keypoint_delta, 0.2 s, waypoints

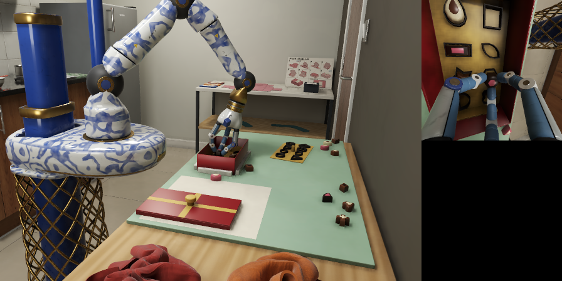R 40 379 1157, -31 95 -4, -70 -20 68, 23, tips 0 -19 146, 16 10 147, -18 10 146. Base. Camera 424, 1 29 96, 100 -2 0

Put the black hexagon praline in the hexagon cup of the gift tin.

R500504500490498510511503491t500502500i497497499m503498499 B500500500
